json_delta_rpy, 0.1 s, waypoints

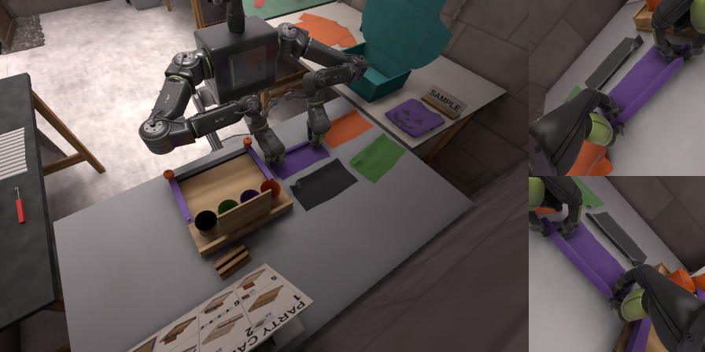R 424 -84 15, -2 0 -100, 97 24 -2, 6, tips 17 41 121, 23 60 124, 6 63 123, -10 41 58, -21 41 52. L 424 99 15, -3 0 -100, -97 24 3, 9, tips 16 -39 121, 23 -64 124, 6 -62 123, -10 -40 61, -21 -40 55. Base. Camera 874 -416 725, -47 30 -83, 53 85 1

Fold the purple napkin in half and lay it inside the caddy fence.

{"right": {"position": {"x": -2.4, "y": -0.3, "z": -0.9}, "rotation": {"roll": 0.1, "pitch": 0.8, "yaw": 0.1}, "grip": 0.00, "thumb": {"thumb_x": 0.0, "thumb_y": 2.9, "thumb_z": -0.5}, "index": {"index_x": 0.0, "index_y": -3.4, "index_z": 0.0}, "middle": {"middle_x": -0.1, "middle_y": -4.5, "middle_z": -0.4}, "ring": {"ring_x": 0.0, "ring_y": 0.9, "ring_z": -1.2}, "little": {"little_x": 0.1, "little_y": 0.9, "little_z": -1.1}}, "left": {"position": {"x": -2.7, "y": 0.7, "z": -0.8}, "rotation": {"roll": 0.0, "pitch": -0.5, "yaw": 0.0}, "grip": 0.00, "thumb": {"thumb_x": 0.0, "thumb_y": -4.4, "thumb_z": -1.0}, "index": {"index_x": -0.8, "index_y": 5.6, "index_z": -0.8}, "middle": {"middle_x": 0.0, "middle_y": 2.9, "middle_z": 0.0}, "ring": {"ring_x": 0.0, "ring_y": -0.5, "ring_z": -3.2}, "little": {"little_x": 0.0, "little_y": -0.4, "little_z": -1.9}}, "base": {"forward": 0.4, "left": -0.1, "turn_left": 0.0}}
